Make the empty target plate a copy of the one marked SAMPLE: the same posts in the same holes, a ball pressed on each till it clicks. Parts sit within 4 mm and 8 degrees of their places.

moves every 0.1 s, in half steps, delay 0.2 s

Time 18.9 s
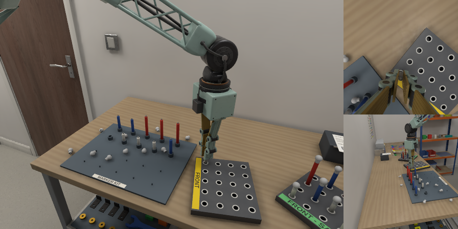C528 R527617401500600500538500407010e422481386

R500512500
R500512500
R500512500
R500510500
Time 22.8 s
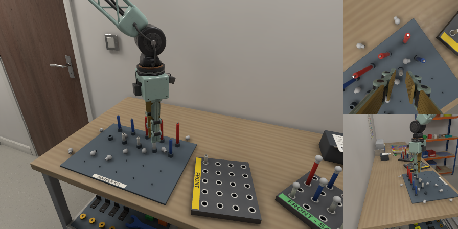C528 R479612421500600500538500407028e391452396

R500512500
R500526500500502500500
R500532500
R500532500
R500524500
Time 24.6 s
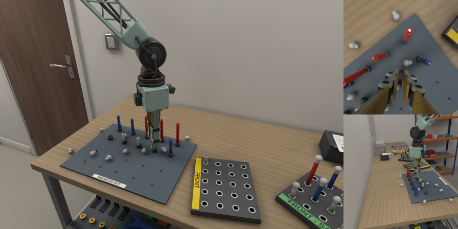C528 R479621421500600500537500407010e396456397

R504444493
R512442480
R528454457
R543470432
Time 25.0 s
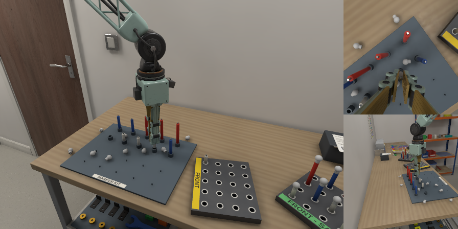C528 R480612420501600500537500407010e391452395

R555486414
R560496409
R567502414
R576502422
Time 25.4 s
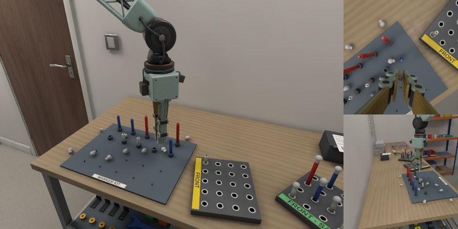C528 R488606407499600501537501407010e394453388

R584502430
R593502440
R599504449
R601508458
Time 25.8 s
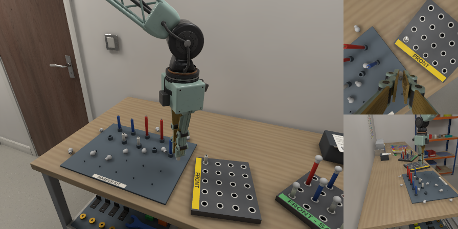C528 R507606388498600501537502407010e408464377

R595516465
R584526473
R561534482
R533538491
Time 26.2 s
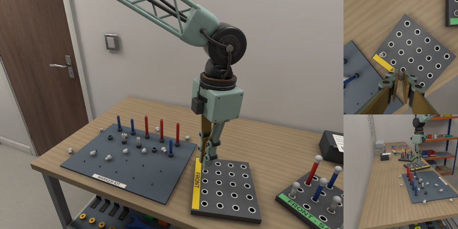C528 R527608379498600501537501407010e422480373

R513532497
R504520499
R500510500
hold
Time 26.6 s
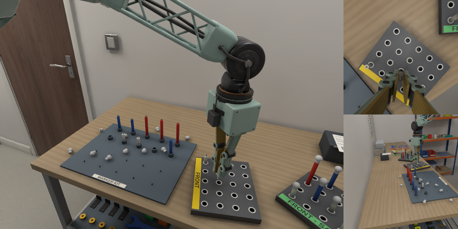C528 R534614377499600500537501407010e426485373

hold
hold
R500502500
R500506502
R500510502
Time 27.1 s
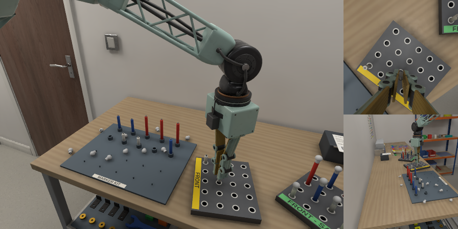C528 R534616377500600500537500407010e426484373

R500510500
R500510500
R500510500
R500512500
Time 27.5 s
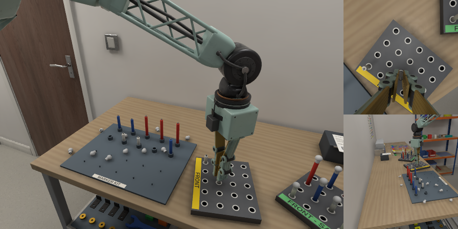C528 R534618377500600500537500407010e426485373

R500512500
R500512500
R500510500
R500508500
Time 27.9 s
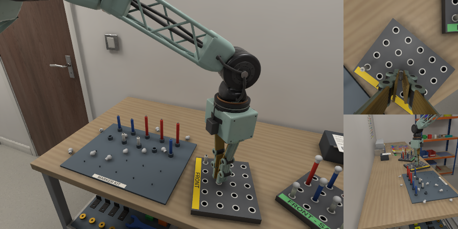C528 R534620377500600500537500407010e427486373

hold
hold
R500500500500500500518
hold
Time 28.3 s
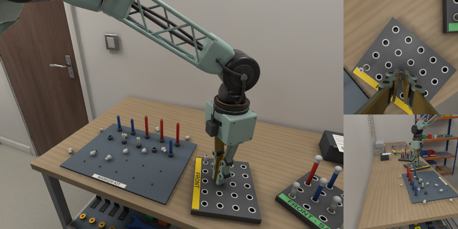C528 R534621377500600500537500407010e427487373

hold
hold
hold
R500482500
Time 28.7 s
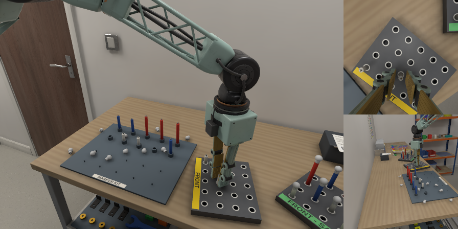C528 R534621377500600500537500407028e427487373

R500454500
R489438504
R471440510
R441454520
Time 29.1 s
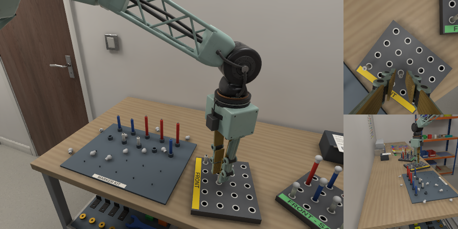C528 R533613378500600500537500407028e424482373

R409466532
R389478542
R381486548
R382492555
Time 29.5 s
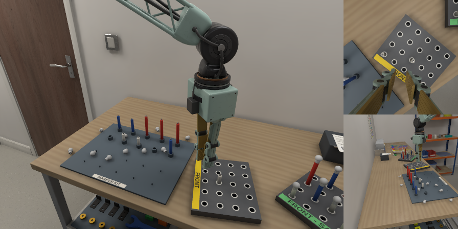C528 R515606384502600500537499407028e410466377

R384494563
R392494573
R399496583
R407498591
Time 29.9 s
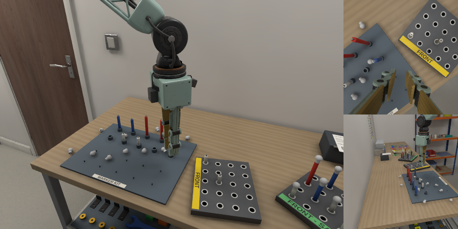C528 R490604398503600500537499407028e393451383

R414498596
R425504594
R433514586
R451526565
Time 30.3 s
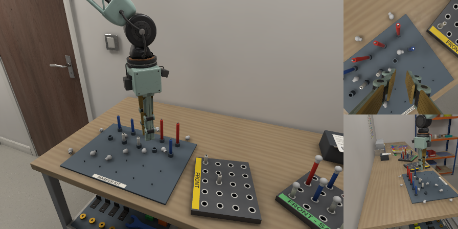C528 R471604418502600499537498407028e381444394

R471532539
R488532518
R498524508
R500512502
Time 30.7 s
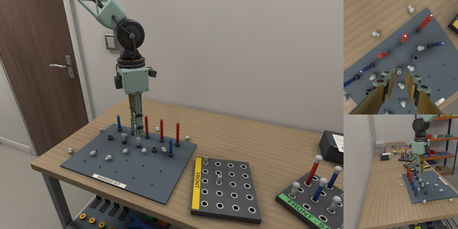C528 R463610428501600499537499407028e381445399

R500504500
hold
hold
hold
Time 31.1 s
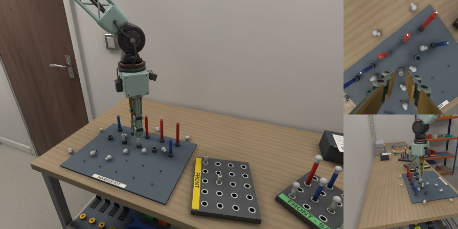C528 R463612428500600500537500407028e382446399

R500504500
R500514500
R500526500
R500532500
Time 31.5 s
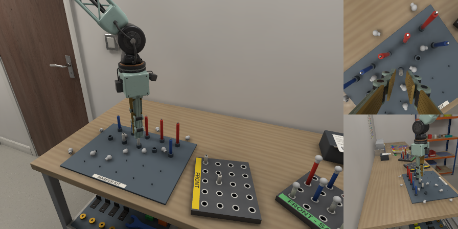C528 R463612428500600500537500407028e382446399

R500530500
R500524500
R500518500
R500512500
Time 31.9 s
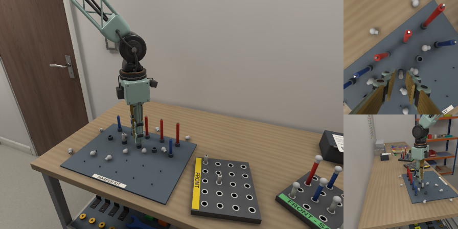C528 R463619428500600500537500407028e386449401

hold
R500502500
R500500500500500500472
hold
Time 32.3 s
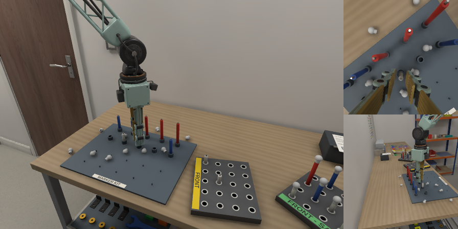C528 R463621428500600500537500407028e387450401

hold
hold
hold
hold
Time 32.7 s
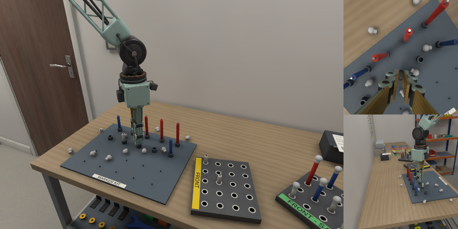C528 R463621428500600500537500407011e387450401

R500496500
R500476500
R500454498
R508448490
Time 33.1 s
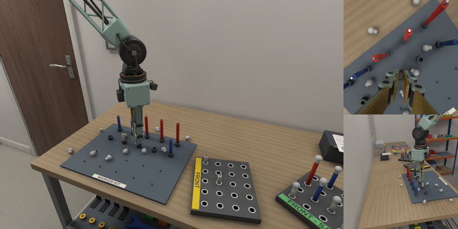C528 R463619428500600500537500407010e386449401

R523454476
R544464456
R562476438
R573488426
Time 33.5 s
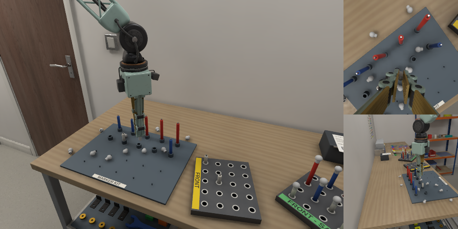C528 R468608423500600500537500407010e383446396

R576494422
R576498420
R576500422
R576502422
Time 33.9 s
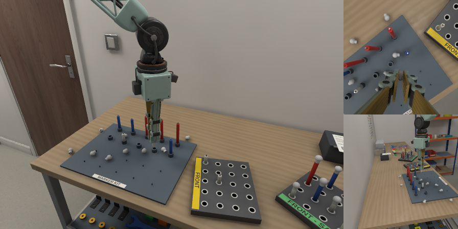C528 R482606408498600501537502407010e390450389

R576502422
R578504423
R576506422
R576510422
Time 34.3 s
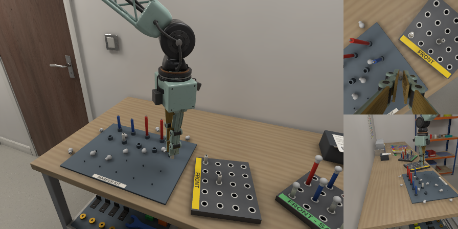C528 R501606389498600501537502407010e403459379

R574514424
R566520432
R555526444
R534532464
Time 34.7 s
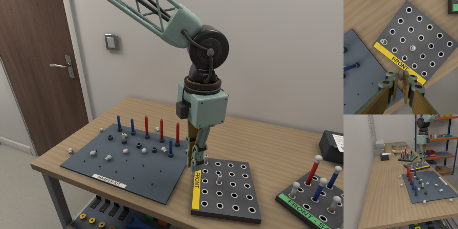C528 R516609373498600501537502407010e414469370

R516532483
R507524495
R502516498
R500510500
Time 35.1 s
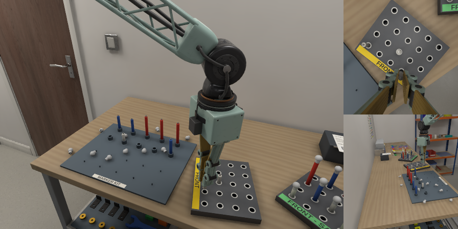C528 R521614368499600500537501407010e418474368

hold
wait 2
R500502500
R500504500
R500508502
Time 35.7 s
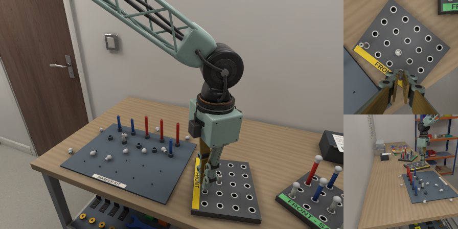C528 R521616368500600500537500407010e418474368

R500508502
R500510500
R500510498
R500512500
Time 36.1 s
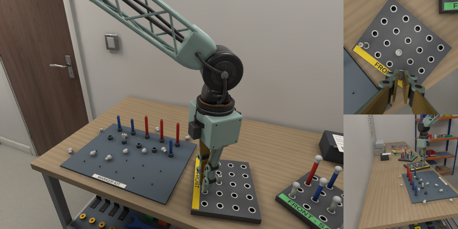C528 R521617368500600500537500407010e419475368

R500510500
R500510500
R500510500
R500508500
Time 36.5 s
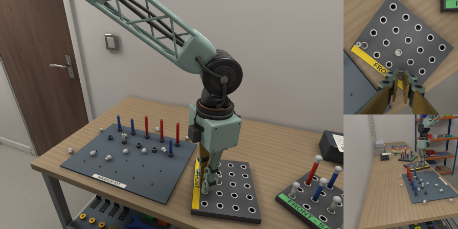C528 R521620368500600500537500407010e420476368

R500504500
hold
hold
R500500500500500500518
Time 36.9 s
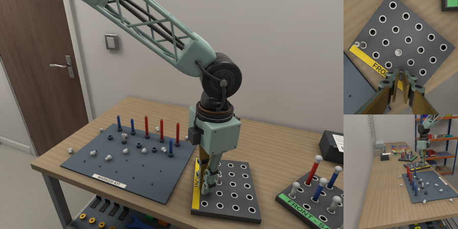C528 R521621368500600500537500407010e420477368

hold
hold
hold
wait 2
R500494500
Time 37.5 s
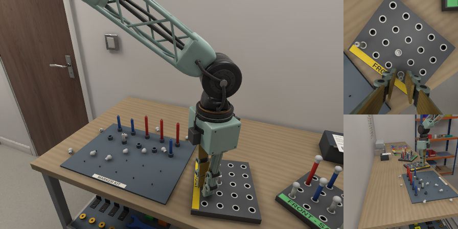C528 R521621368500600500537500407028e420477368

R500472500
R498452502
R488444510
R475450523
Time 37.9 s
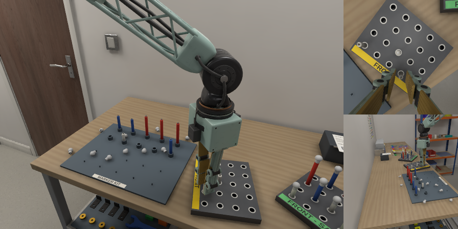C528 R521616368500600500537500407028e418474368

R452460545
R432470561
R421480571
R419488573
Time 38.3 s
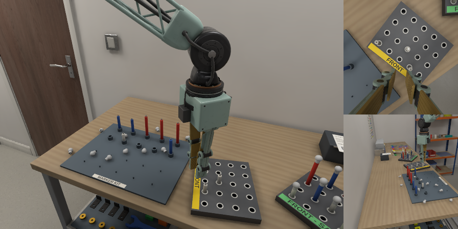C528 R513607375501600500537500407028e411467371

R417494574
R417496572
R417494572
R419494575
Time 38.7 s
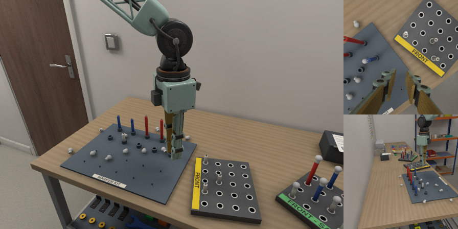C528 R495605391502600499537499407028e399455379

R419496575
R417498572
R417498572
R417498574
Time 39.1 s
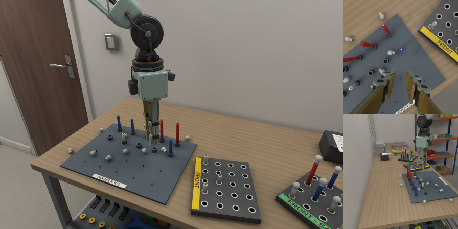C528 R475604410502600499537498407028e384445389

R419502575
R419506573
R427514564
R439522555
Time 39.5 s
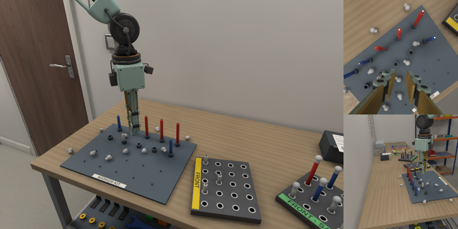C528 R459604424502600499537498407028e376441395

R461528537
R479528520
R492524509
R497516503
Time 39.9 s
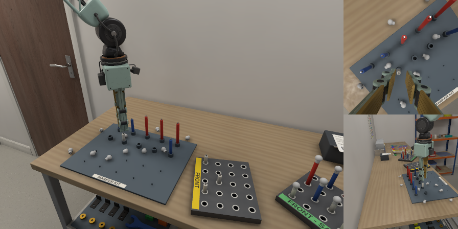C528 R448609434501600499537498407028e371440402

R500508500
R500502498502498500500
hold
hold
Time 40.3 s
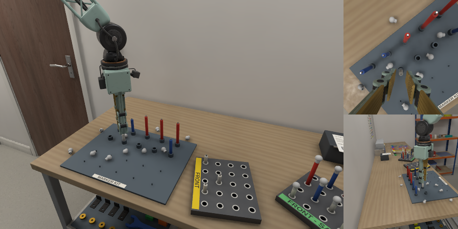C528 R447612435500600500537500407028e373441403

R500514502
R500526500
R500532500
R500530500
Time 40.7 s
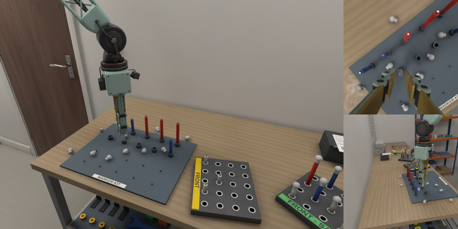C528 R447614435500600500538500407028e373441403

R500526500
R500520500
R500510500
R500504500500500500472
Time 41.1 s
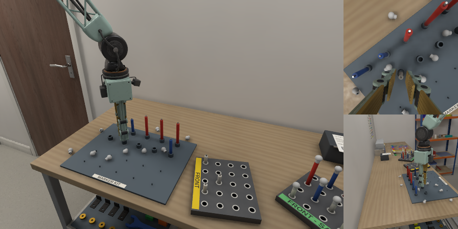C528 R447620434500600500538500407028e378445405

hold
hold
hold
hold
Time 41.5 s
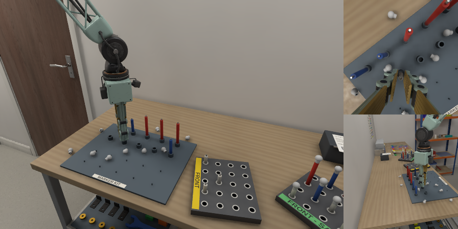C528 R447621434500600500538500407011e378445405

hold
R500496500
R500474500
R502450498
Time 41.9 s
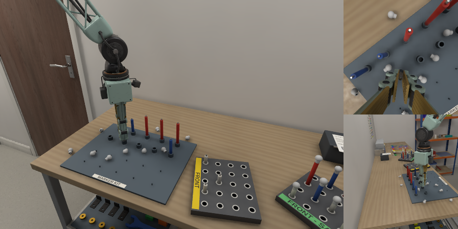C528 R447621434500600500538500407010e378445405

R517442487
R536454473
R565468453
R591478436
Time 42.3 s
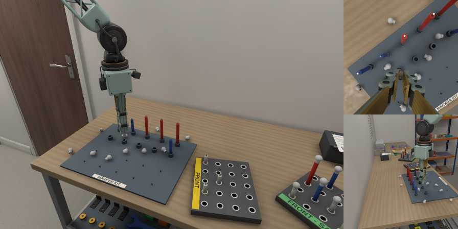C528 R451610432500600500538500407010e374441400

R606490426
R607496423
R609500421
R609502421
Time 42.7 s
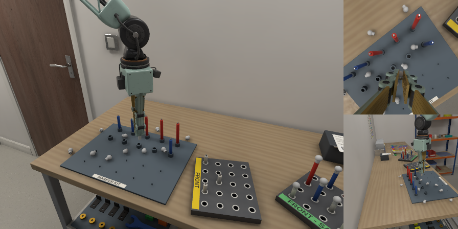C528 R472606416498600501538502407010e385447392

R609504421
R609504421
R609504421
R607504421
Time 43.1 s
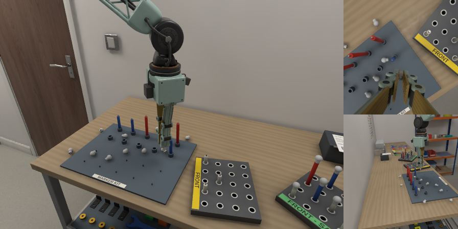C528 R495606399498600501538502407010e400457384

R609504421
R608504423
R608508423
R607514423
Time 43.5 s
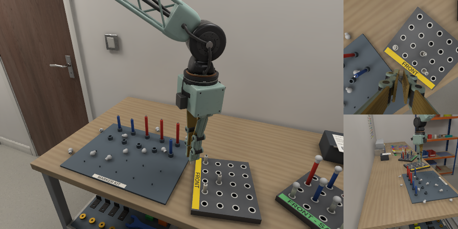C528 R516606385498600501538502407010e411466377

R597522431
R580528441
R553534460
R529536478
